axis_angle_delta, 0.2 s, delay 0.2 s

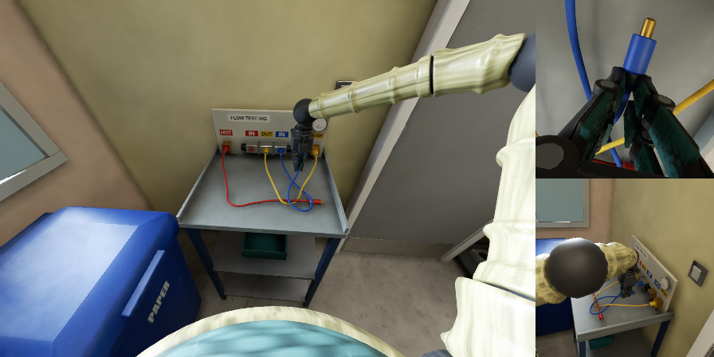R 754 -183 76, 3 0 -100, -6 -100 0, 11. Base. Head -4 40. Camera 135 -6 533, 76 -5 -65, -7 -100 0

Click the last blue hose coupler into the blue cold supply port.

position: 4.7 -2.9 -0.8; rotation: -0.02 -0.13 -0.99 4.4; gripper: 0.0
base: 0.0 0.0 0.0
head: 0.2 -0.1
